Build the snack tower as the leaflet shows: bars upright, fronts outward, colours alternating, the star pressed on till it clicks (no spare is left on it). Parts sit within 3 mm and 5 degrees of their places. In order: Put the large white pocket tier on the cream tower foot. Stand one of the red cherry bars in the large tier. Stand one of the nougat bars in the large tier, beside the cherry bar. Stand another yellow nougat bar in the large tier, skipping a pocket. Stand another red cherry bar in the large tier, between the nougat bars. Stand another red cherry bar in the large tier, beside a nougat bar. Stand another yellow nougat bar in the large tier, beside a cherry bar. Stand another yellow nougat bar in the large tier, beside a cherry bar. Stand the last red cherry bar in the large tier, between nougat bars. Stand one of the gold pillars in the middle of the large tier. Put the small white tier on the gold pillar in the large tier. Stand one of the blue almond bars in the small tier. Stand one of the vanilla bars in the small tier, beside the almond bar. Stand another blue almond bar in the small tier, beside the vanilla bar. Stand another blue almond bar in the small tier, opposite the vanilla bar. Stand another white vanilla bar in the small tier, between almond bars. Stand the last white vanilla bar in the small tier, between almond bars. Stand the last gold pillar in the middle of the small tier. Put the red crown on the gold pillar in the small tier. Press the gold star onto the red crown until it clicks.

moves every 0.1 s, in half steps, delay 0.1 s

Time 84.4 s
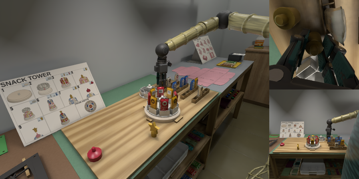C524 R546599489501600500521500402029e655502519

R500462500
R500432500e516488502
R498406494e517480501
R495392474e507468496
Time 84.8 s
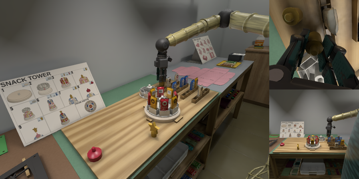C524 R546588489500600500520500402029e657500519

R491390451e491462489
R487408420e472458483
R481430395e455454475
R478460383e442462471
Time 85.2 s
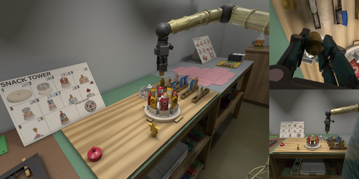C524 R543566476500600500521500402029e656493517

R478484380e437466467
R481498381e434472465
R481498381e435474464
R481500381e431474457
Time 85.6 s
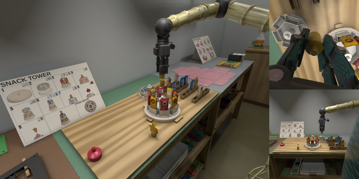C524 R539563450501600501521500402029e642484510

R479502382e427474452
R480512386e430480453
R483522394e432488452
R487530420e447500463
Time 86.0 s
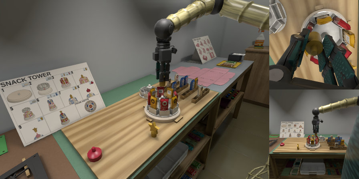C524 R534565425501600501520501402029e626479499

R491534451
R496522479
hold
hold
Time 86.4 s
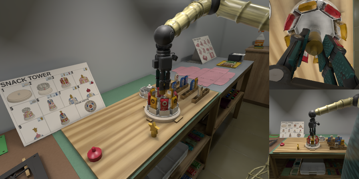C524 R532570416501600500520500402029e617479493

R501498497
hold
hold
R502512499
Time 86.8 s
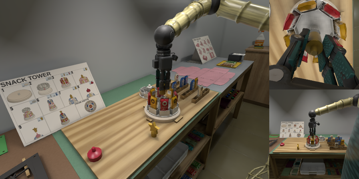C524 R532570415501600500521500402029e617479493

R501526497
R499528498
R499520498
R502516499
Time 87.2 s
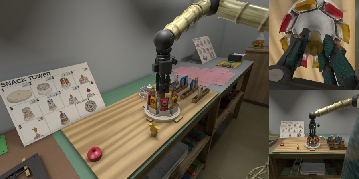C524 R532575415501600500521500402029e616480493

R502516499
R500510500
Re501508504
hold
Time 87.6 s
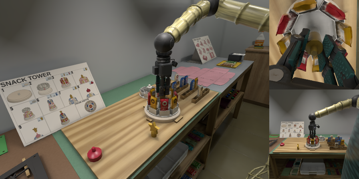C524 R532578415501600500521500402029e615481492

hold
R499502498500500500510
hold
hold
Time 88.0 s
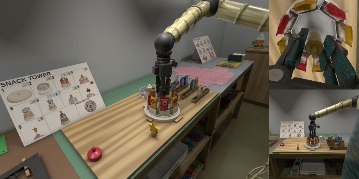C524 R532578415501600500521500402039e615482493

hold
R502496499
R502484499
R500468500
R500448500
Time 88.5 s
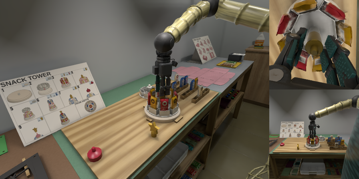C524 R532577415501600500521500402039e616481493

R498436504500500500511e517480503
R496450522e519492511
R492474546e524500518
R486490574e532510527
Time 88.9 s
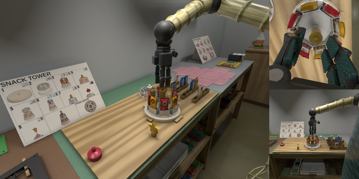C524 R532565418500600500521500402050e619478494

R484498595e535518532
R481504606e537522533
R480514607e532526529
R480536607e524532525
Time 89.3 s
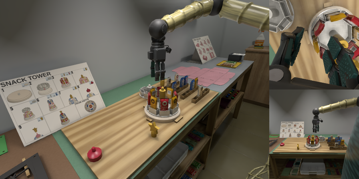C524 R529564437501600499521499402050e627481501

R480558607e518538524
R483570600e513540520
R484570592e508538516
R489556567e505530511
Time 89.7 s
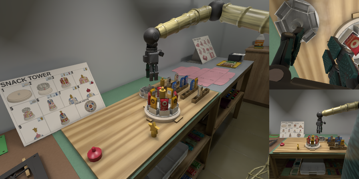C524 R524576461501600499521499402050e631489506

R493538540
R497518517
hold
hold
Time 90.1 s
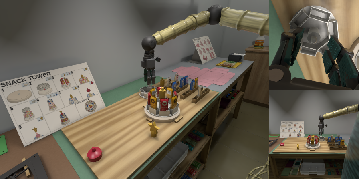C524 R522585472501600499521499402050e632494508

hold
hold
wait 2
R499498496
hold
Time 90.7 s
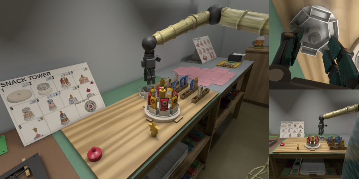C524 R523585472501600500521500402050e632494508

hold
hold
R500518500
R500536500
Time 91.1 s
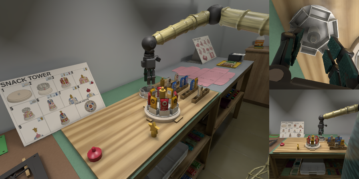C524 R522584471501600500521500402050e632494507

R499546498
R500546500e490520499
R500536500e494520502
R502524499
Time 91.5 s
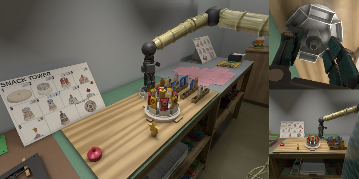C524 R522594471501600500521500402050e629497507

R502510499
R501502497500498500466
hold
hold
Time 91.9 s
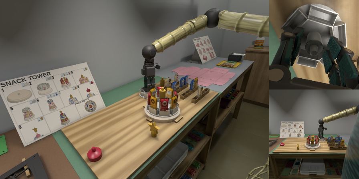C524 R522597471501600500521500402048e629498507

hold
R500496500
R500484500
R501464497
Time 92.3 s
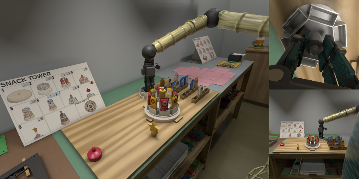C524 R522597471501600500521500402029e629498507

R501440497
R502420496e516474502
R503412483e514472500
R505412463e508466494
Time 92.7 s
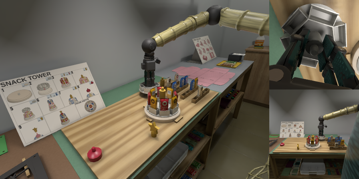C524 R522585471500600500521500402029e631494507

R510414431e499460488
R516414405e493456483
R521414390e487454477
R522424385e482454473
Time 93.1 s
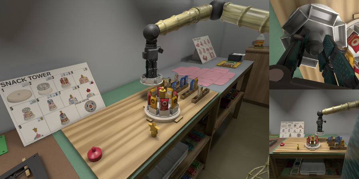C524 R525567458500600500521500402029e632485505

R522448385e475460469
R520472386e469470468
R520490389e463476467
R519498399e463480467
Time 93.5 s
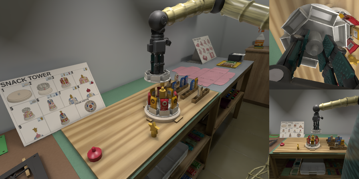C524 R529555433500600500521500402029e627477499

R514504423e471488474
R508510451e480496484
R504508478
hold
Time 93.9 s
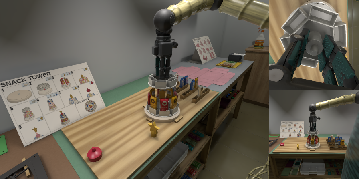C524 R532555416501600500521500402029e621473493

hold
R501498497
R501500497
R501512497
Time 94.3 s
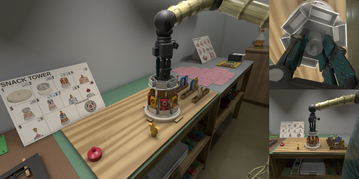C524 R532556416501600500521500402029e620474493

R501524497
R499524498
R499520498
R501516497
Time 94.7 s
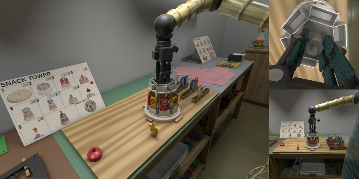C524 R532560415501600500521500402029e619475493

R501514497
R502508499
R500502500
Re499508503
